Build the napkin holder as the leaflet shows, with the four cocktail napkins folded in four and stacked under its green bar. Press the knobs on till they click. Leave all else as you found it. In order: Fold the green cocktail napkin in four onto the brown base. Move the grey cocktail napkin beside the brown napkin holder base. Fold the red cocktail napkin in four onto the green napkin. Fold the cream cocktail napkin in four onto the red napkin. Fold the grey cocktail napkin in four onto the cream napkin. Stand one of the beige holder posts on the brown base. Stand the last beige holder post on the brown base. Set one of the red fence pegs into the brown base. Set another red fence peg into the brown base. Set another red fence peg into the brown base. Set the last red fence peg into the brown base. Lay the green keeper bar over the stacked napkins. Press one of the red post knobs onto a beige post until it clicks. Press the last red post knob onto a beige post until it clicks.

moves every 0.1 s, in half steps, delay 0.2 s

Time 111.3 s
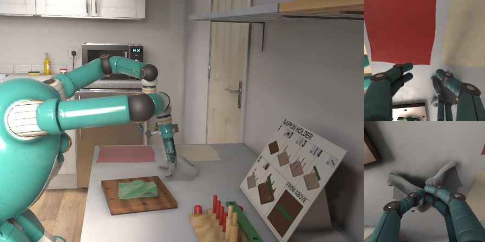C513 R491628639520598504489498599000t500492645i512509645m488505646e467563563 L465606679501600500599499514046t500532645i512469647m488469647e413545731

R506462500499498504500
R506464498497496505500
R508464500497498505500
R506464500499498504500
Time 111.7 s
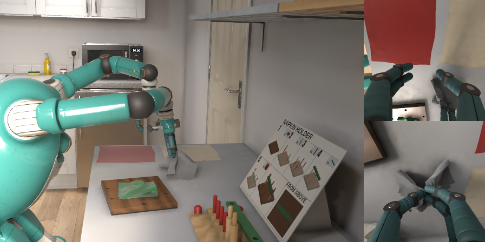C513 R493621639517598503487499599000t500492645i512509645m488505646e466560563 L465606679501600500599499514046t500532645i512469647m488469647e413545731

R506466500499498504500
R506466498499498504500
R504466499499498504500
R504468499499498502500
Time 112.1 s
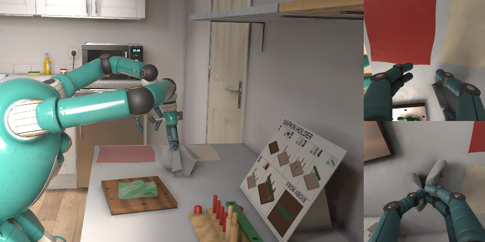C513 R494613639514599503486499599000t500492645i512509645m488505646e466557565 L465606679501600500599499514046t500532645i512469647m488469647e413545731

R502470501499498502500
R502470501499498504500
R504470499499498504500
R504470499e495478510
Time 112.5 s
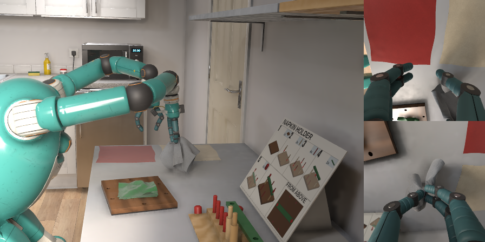C513 R494606638511599502484499599000t500492645i512509645m488505646e465555566 L465606679501600500599499514046t500532645i512469647m488469647e413545731

R502470499499498502500
R502470499499498504500
R502470501499498504500
R504474499
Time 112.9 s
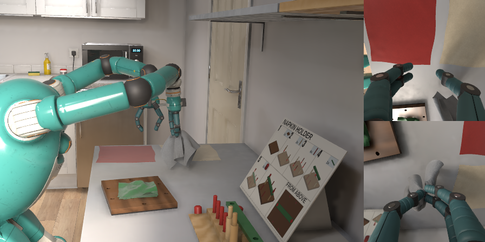C513 R495601638509600502483500599000t500492645i512509645m488505646e464552567 L465606679501600500599499514046t500532645i512469647m488469647e413546731

R502484499499500502500
hold
R500498500500500500500
hold
